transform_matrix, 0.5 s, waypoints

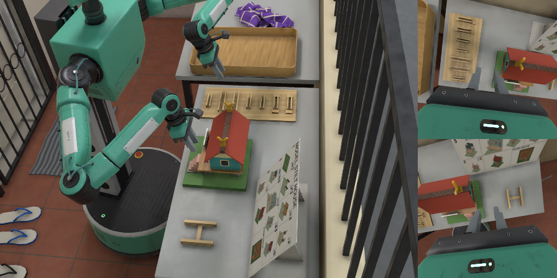R 523 -281 315, 33 6 -94, 19 -98 1, 30. L 489 97 317, 38 7 -92, 19 -98 0, 30. Base. Camera 1069 -1310 1595, -29 61 -74, 94 34 -8
right matrix: 0.924 0.187 0.333 0.523 0.178 -0.982 0.057 -0.281 0.338 0.007 -0.941 0.315; gripper: 0.030
left matrix: 0.906 0.193 0.376 0.489 0.179 -0.981 0.072 0.097 0.383 0.002 -0.924 0.317; gripper: 0.030
base: 0.000 0.000 0.000

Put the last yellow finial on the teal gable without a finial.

done
